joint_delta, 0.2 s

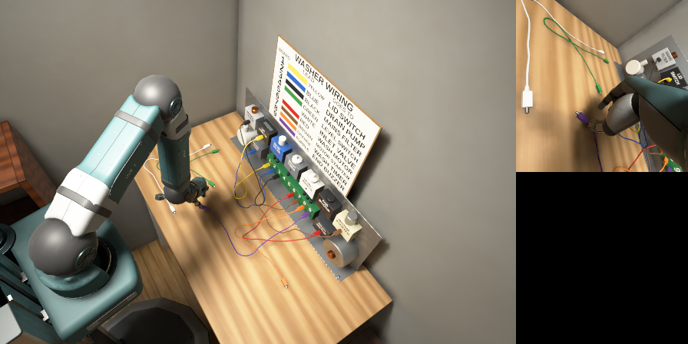R joints -20 63 124 -44 -16, 463 152 61, 9 -14 -99, 84 54 0, 15, tips 15 26 124, 15 68 125, 6 44 74. Torso joints 860. Base. Camera 110 -425 1134, 44 40 -80, 73 -68 7

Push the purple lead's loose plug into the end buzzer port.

R501547469482498501t500500500i500500500m500500500
